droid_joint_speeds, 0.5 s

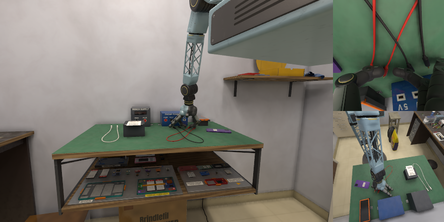R joints 1 66 -6 91 -19 7 -36, 822 -117 832, 27 -16 -95, 62 78 5, 19, tips 0 -22 157, 30 122 159, 0 20 160, -30 122 159. Torso joints 696. Camera -81 423 1076, 92 -38 -12, -38 -92 1

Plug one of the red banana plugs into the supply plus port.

[-0.08, -0.05, -0.05, 0.12, 0.02, -0.07, 0.04, 0.86, 0.000, 0.000, 0.000, 0.000, 0.000, 0.000, 0.000, 0.000, 0.000, 0.000, 0.000, 0.000, 0.001]
